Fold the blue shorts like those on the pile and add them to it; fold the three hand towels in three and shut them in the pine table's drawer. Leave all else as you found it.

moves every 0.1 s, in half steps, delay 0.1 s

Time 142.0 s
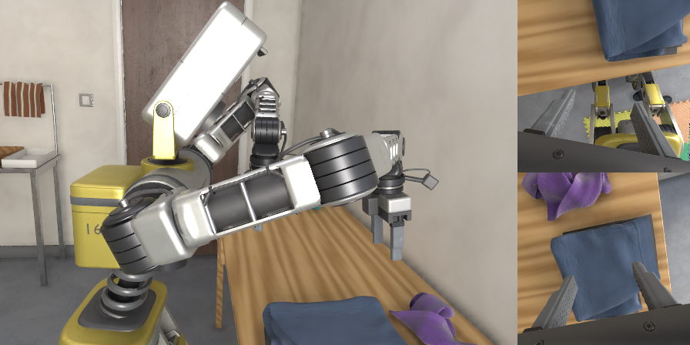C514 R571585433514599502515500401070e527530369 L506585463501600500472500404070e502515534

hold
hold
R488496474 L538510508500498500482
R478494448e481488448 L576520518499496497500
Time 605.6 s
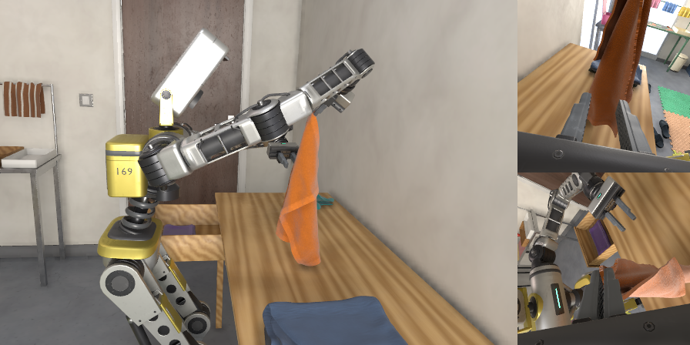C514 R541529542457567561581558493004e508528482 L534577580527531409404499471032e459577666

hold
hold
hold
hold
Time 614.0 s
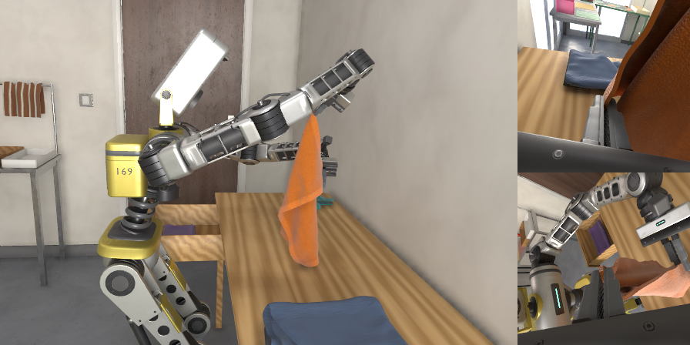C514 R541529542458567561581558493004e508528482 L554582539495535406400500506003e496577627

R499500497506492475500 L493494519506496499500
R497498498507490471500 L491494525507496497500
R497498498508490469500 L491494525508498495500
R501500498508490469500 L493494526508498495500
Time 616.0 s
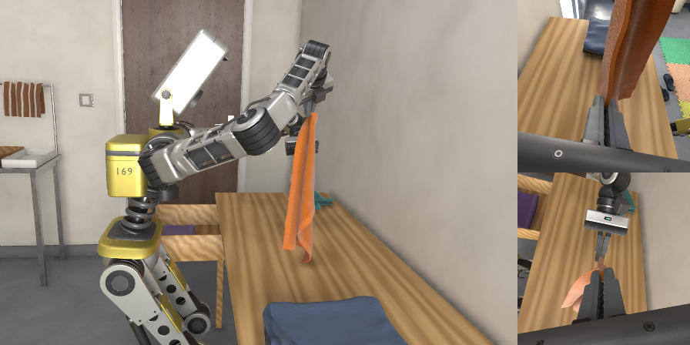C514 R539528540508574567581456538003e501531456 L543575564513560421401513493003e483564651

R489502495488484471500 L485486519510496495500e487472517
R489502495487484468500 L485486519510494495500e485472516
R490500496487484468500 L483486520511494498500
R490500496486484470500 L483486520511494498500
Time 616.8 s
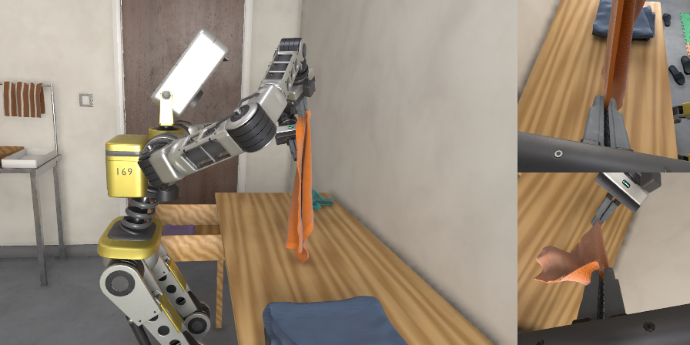C514 R534529539528578557544437564003e498529453 L537568572523571433403520488003e476556657

R490498496488484471500 L485486519510496495500
R494498498493490481500 L491492511507498497500
L497498505
hold
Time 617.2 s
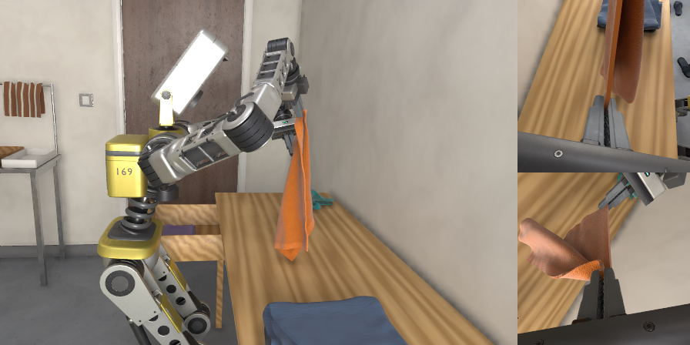C514 R533529538536576554527436572004e497529452 L534566575526574438404524487003e474554658

hold
hold
hold
hold
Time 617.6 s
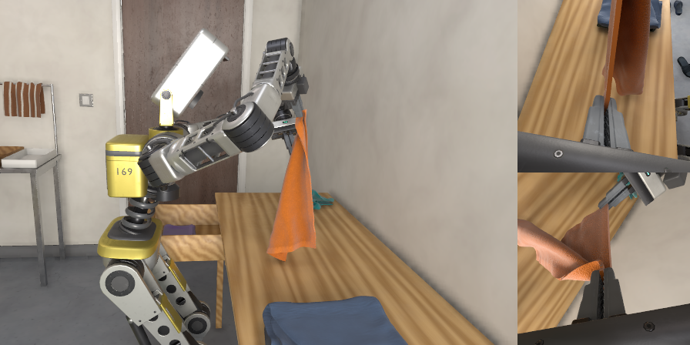C514 R533529538536576554527436572004e497529452 L534566575526574438404524487003e474554658

R497498498494494487500 L495494508506498499500
R492498497488486474500 L487488517509494496500
R489498495487484468500 L483486520510494495500
R489498495486484470500 L483486520512494496500
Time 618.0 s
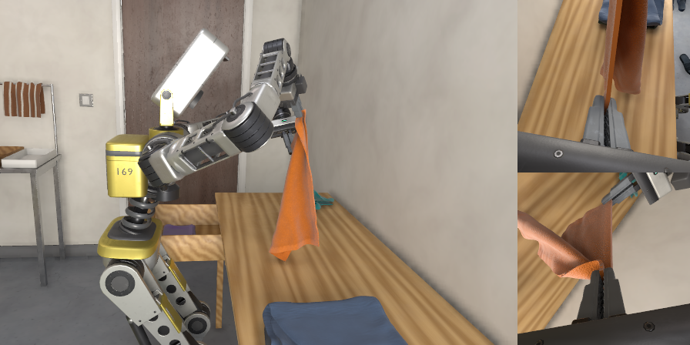C514 R532529538541574553515437576004e496529450 L532564578529576441404526486003e473552659

R489500495482482477500 L484486518512494496500
R486502496477482481500 L480484516513494494500
R484504495473482483500 L480482513513494494500
R484504495472482485500 L478482512512496496500
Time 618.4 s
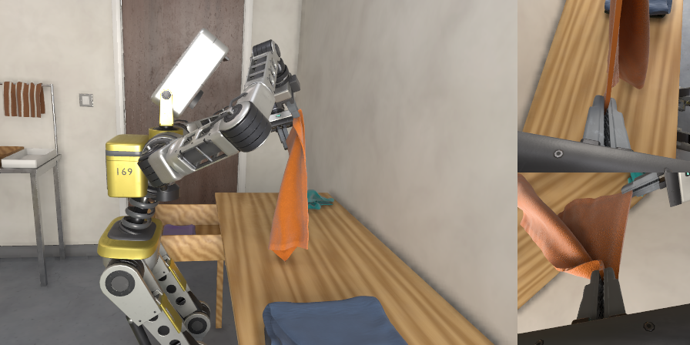C514 R529530537547575547492450586004e495527451 L528560581535580451406531484003e470548660

R484506495474482486500 L481482512512496496500
R486506496474482486500e494484506 L481482512513494494500
R486504496474482486500 L479480510513494494500
R483506496474482486500 L478480512512494496500
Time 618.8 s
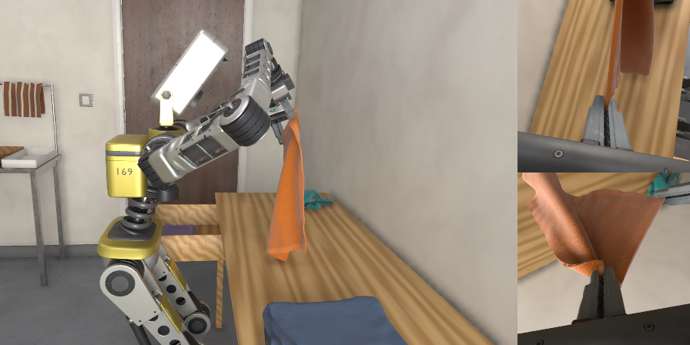C514 R526531536549577540477467592004e494524452 L524557583539583459408535484003e469544661

R485506498475482484500 L480482513510494495500
R486506496472482485500 L481482512512494493500
R486504496472482485500 L479480510513494494500
R486504496474482486500 L479480510512494496500
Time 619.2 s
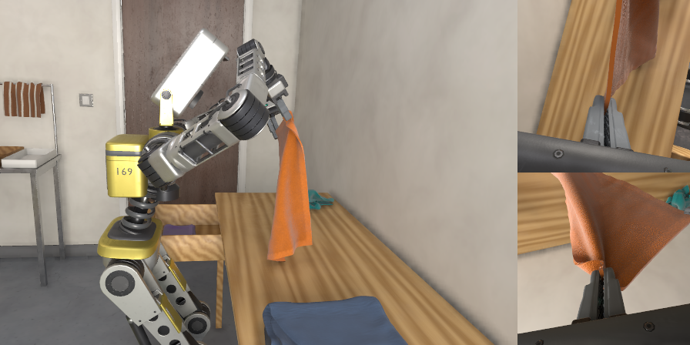C514 R522532535554579530461492592004e494521454 L519552586544584469410541483003e467540660

R488506497474482486500 L479482510512494496500
R488506497474480486500 L479482510513496494500
R485504498474480486500 L478480512513496494500
R483504496474482486500 L478480512512494496500e488474497
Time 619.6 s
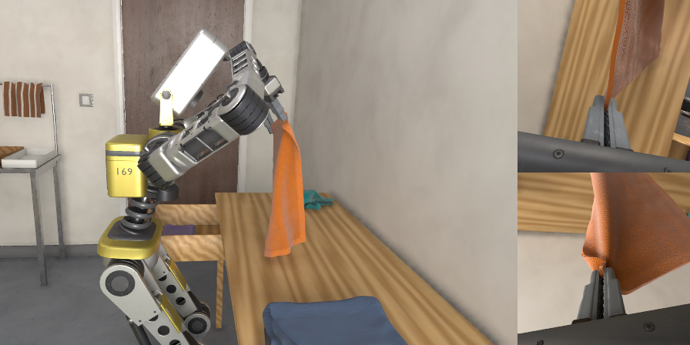C514 R520533535558578524450512586004e493519456 L515549589548585478412545484003e466536660

R481508497473480490500 L475482510513492494500
R476512497472478496500 L469484508514492492500
R472514496472476499500 L464484508516494494500
R470514495472476499500e486484500 L464482508516494494500
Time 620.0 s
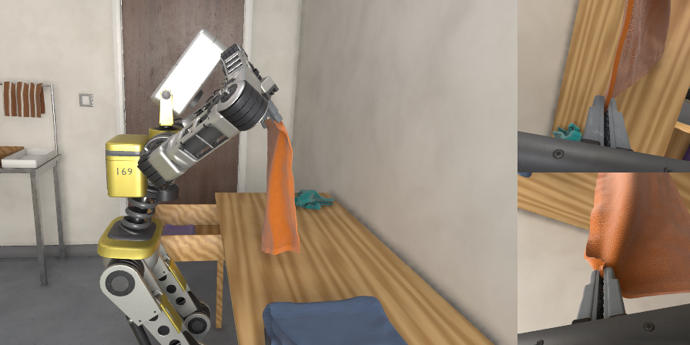C514 R516535534560578517439531572004e493518458 L509545591552585489415550484003e464531658

R470514495473476497500e478476498 L464482508516492494500
R472514496473476497500e482480503 L464484508516492494500e482464491
R472514496474476500500e485480505 L464484508517492492500e473458490
R473512497474480500500e481480504 L467484507516494494500e470460491
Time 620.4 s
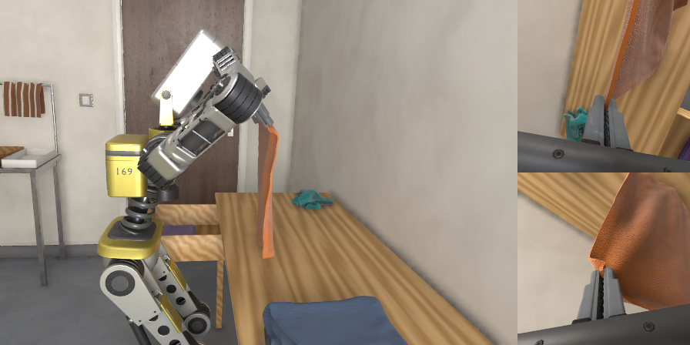C514 R508539533558580511427546550004e489513458 L500541592557582504419557486003e460523656

R483506496484488499500e486484503 L478490505509496496500e480476494
hold
hold
L502500501
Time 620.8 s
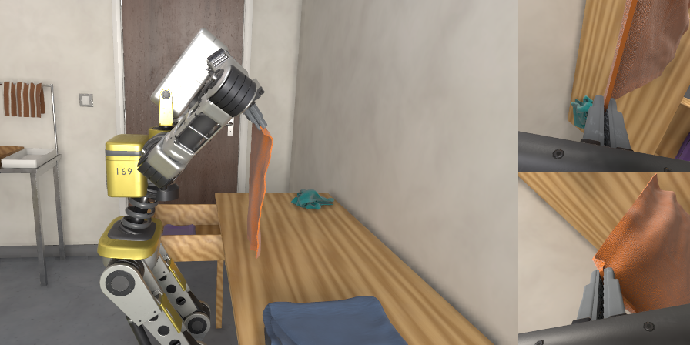C514 R506539533558581509424550542004e487511459 L497540593558581509420559487003e457520656

R500500500
hold
R500500500
hold
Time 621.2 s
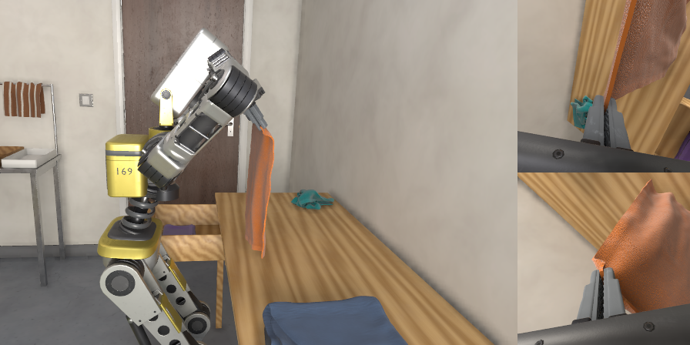C514 R506539533558581509424550543004e487511459 L497540593558581508420558487003e457520656

hold
hold
hold
hold
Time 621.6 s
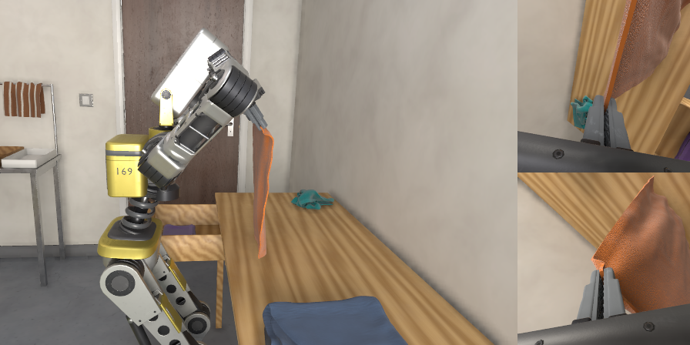C514 R506539533558581509424550543004e487511459 L497540593558581508420558487003e457520656

hold
hold
hold
hold
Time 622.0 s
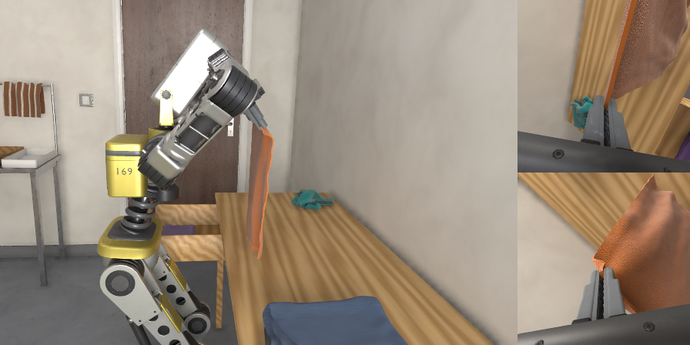C514 R506539533558581509424550543004e487511459 L497540593558581508420558487003e457520656

hold
hold
hold
hold
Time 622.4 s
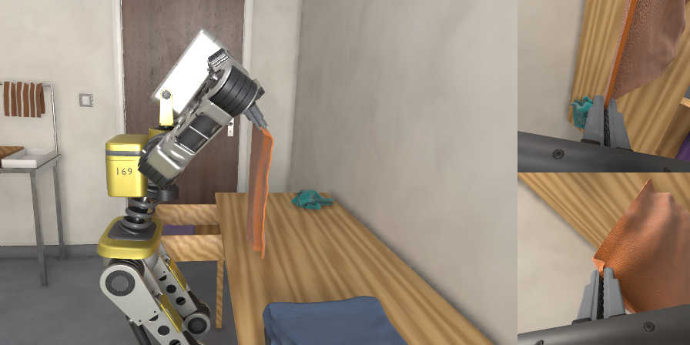C514 R506539533558581509424550543004e487511459 L497540593558581508420558487003e457520656

hold
hold
hold
hold
